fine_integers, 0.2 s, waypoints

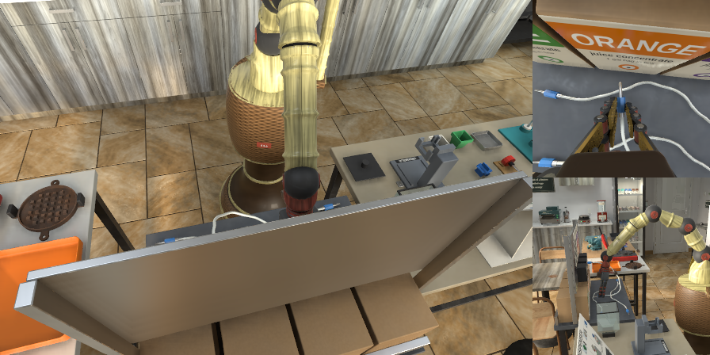R 714 148 65, 17 9 -98, 48 -88 0, 17. Base. Camera 1098 70 876, -62 -4 -78, -10 99 4
71352,14826,6483,-29856,-7626,-2909,1651,0,0,0

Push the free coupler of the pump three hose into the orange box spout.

73163,15110,6199,-30448,-5542,-3064,0,23,-55,0
